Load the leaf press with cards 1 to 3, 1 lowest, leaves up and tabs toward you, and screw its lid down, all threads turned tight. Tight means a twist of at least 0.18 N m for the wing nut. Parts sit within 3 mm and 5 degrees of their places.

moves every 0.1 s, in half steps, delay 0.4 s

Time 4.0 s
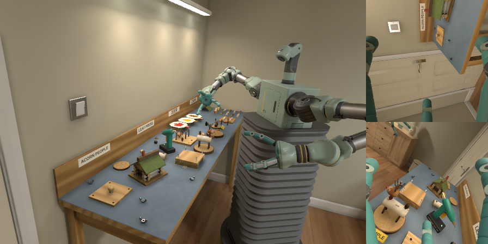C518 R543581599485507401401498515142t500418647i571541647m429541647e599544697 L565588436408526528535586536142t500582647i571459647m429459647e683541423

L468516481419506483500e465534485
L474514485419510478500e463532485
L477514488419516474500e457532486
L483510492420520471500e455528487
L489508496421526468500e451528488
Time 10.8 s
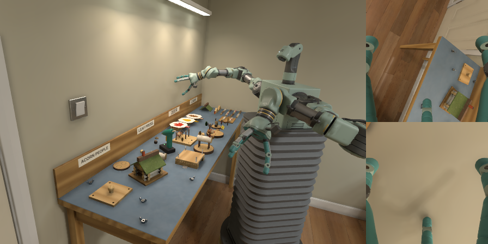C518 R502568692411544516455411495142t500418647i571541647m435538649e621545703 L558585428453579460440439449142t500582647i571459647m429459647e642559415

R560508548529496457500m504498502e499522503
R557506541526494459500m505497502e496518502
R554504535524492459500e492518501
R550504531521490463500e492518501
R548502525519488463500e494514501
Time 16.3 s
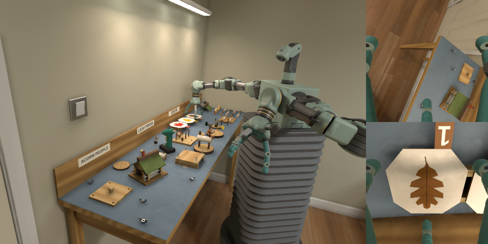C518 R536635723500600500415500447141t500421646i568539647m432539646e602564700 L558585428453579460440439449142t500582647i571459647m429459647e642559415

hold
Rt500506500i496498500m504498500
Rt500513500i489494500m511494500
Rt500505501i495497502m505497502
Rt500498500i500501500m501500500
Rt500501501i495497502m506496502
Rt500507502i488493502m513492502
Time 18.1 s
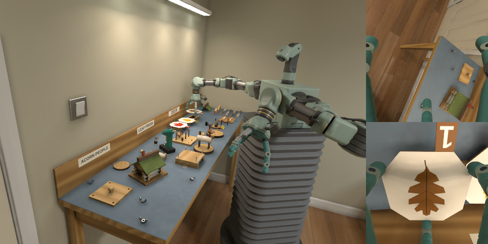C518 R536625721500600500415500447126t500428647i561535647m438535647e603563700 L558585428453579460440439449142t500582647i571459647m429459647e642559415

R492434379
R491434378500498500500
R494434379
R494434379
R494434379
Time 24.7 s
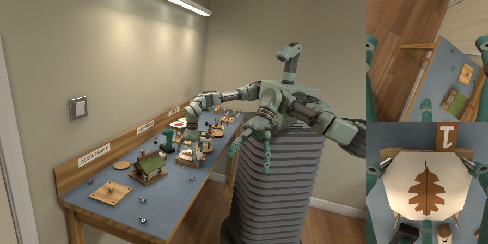C518 R522636534504600499421502439126t500428647i561535647m438536647e544576602 L558585428453579460440439449142t500582647i571459647m429459647e642559415

Rt500497500i502501500m498501500
Rt500496500i503502500m497502500
Rt500495500i504503500m496502500
Ri505503500
Ri502502500
hold
Ri499500500
R503488503
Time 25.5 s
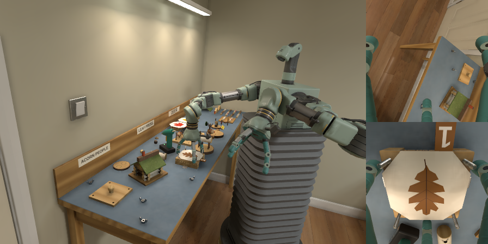C518 R522636534504600499421502439140t500421647i567539647m432539647e544576602 L558585428453579460440439449142t500582647i571459647m429459647e642559415

R503470501
R501450502
R501438502
R503422503496500506500
R504404505488502514500
R505382507482502525500
R505368507478502531500
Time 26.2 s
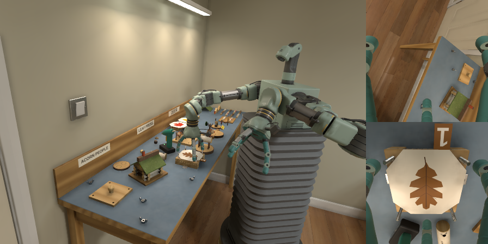C518 R522631534504600499421502439141t500421647i568539647m432539647e543574602 L558585428453579460440439449142t500582647i571459647m429459647e642559415

R505364517476502536500e497432560
R502368534477502538500e501438569
R499388564480504539500e506456589
R495414596487504540500
R491448621492506538500
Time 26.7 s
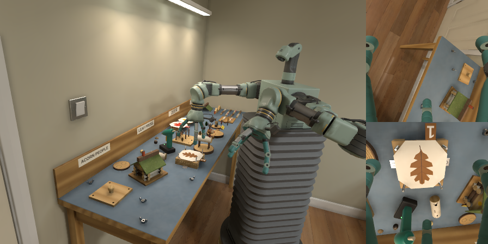C518 R522609534489599489421484441141t500421647i568539647m432539647e542560609 L558585428453579460440439449142t500582647i571459647m429459647e642559415

R488476636497506534500
R488490640500506530500e534520629
R486498641504506529500e540530624
R486500639507506525500
R481500639509506520500
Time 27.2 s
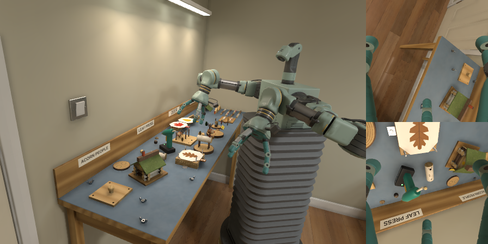C518 R520589551460589478429455446141t500421647i568539647m432539647e543550630 L558585428453579460440439449142t500582647i571459647m429459647e642559415

R478498638513508514500
R477498638515508511500
R479498639518510507500
R486500639519510505500
R492504638520510500500
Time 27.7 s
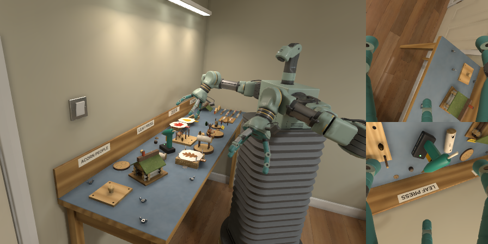C518 R516588581443580483436444447141t500421647i568539647m432539647e553555657 L558585428453579460440439449142t500582647i571459647m429459647e642560415

R496516637517508495500
R494530633515508489500
R491546630513506484500
R486556626511506480500
R486562624508506477500
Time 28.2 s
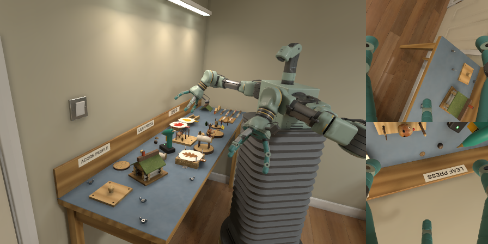C518 R512589611439579498435448444141t500421647i568539647m432539647e566556677 L558585428453579460440439449142t500582647i571459647m429459647e642559415

R484564620508506477500
R487566621507506475500
R486566615505504472500
R488566603502504464500
R487560577495502459500
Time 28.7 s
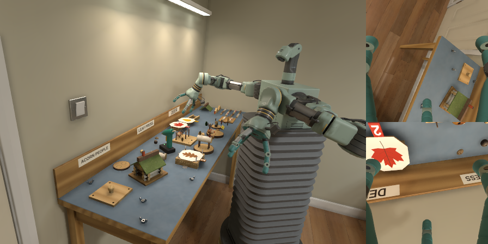C518 R509600639450587507426462444141t500421647i568539647m432539647e580561689 L558585428453579460440439449142t500582647i571459647m429459647e642560415

R490552548490502456500
R494542522486502456500
R497536508487502460500
R499536503488500468500
R501542502493500479500
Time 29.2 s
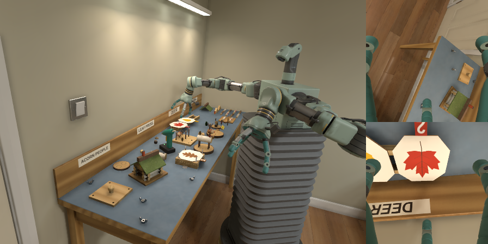C518 R507615661474596509418483445141t500421647i568539647m432539647e584564691 L558585428453579460440439449142t500582647i571459647m429459647e642560415

R503540501495500489500
R504526500
hold
R502500499500500500500
hold
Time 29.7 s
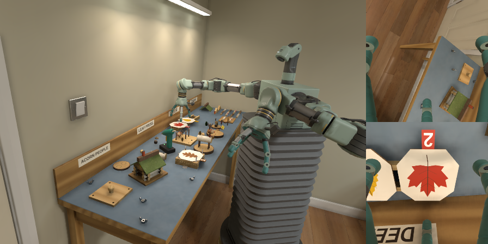C518 R507625663499600500415499447141t500421647i568539647m432539647e575566684 L558585428453579460440439449142t500582647i571459647m429459647e642560415

hold
R502496499
R500506500
R494522501
R492538501
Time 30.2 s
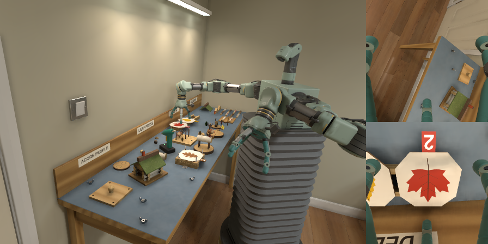C518 R507627663500600500415500447141t500421647i568539647m432539647e574568684 L558585428453579460440439449142t500582647i571459647m429459647e642559415

R492544501
R496542502
R498536501
R502526499501502502500
hold
hold
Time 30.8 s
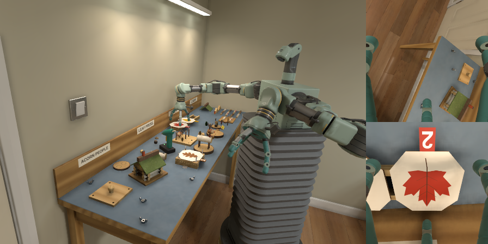C518 R505633663500600500415500447141t500421647i568539647m432539647e573570682 L558585428453579460440439449142t500582647i571459647m429459647e642560415

R503498501
hold
hold
hold
hold
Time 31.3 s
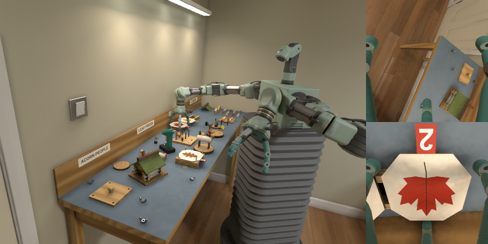C518 R505638663500600500415500447141t500421647i568539647m432539647e573573682 L558585428453579460440439449142t500582647i571459647m429459647e642559415

R501498497
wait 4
Rt500508500i493496500m507496500
Rt500512500i490494500m510494500
Rm510495500
Rt500501501i499499501m502499501
Rt500502502i493496503m508495503
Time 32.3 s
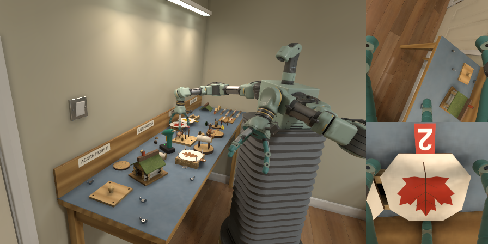C518 R505638662500600500415500448141t500421647i567539647m432539647e573573681 L558585428453579460440439449142t500582647i571459647m429459647e642559415

Rt500508503i486492504m514491504
R504490500t500510502i485492503m515490503
R508476499m515492503
R512458497i487494502
R513442494m515492503
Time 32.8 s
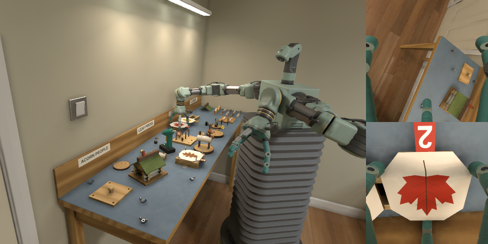C518 R505638662500600500415500447128t500427648i562536647m438536647e573573681 L558585428453579460440439449142t500582647i571459647m429459647e642559415

R512424488500498500500
R509402481m515491503
R508394457
R510400428500498500500
R515412402
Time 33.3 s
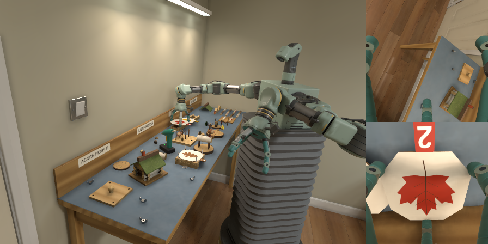C518 R506632662500600500415500447126t500428648i561535648m438536647e574570683 L558585428453579460440439449142t500582647i571459647m429459647e642559415

R516420391
R515422389499498498500
R515422389
R515424389
R517426388500498500500
